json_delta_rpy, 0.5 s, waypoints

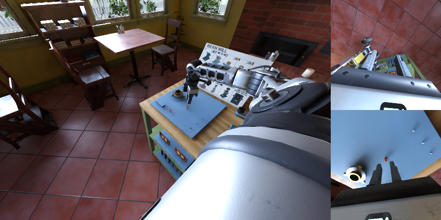R 404 -514 856, 0 0 -100, -81 58 0, 23. L 359 240 1003, 0 0 -100, 87 -50 -1, 52. Base. Head -42 47. Camera 99 -53 1343, 51 -46 -73, -67 -74 0

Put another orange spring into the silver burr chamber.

{"right": {"position": {"x": 0.0, "y": 0.4, "z": -42.1}}, "base": {"forward": -0.2, "left": 0.0, "turn_left": 0.0}}
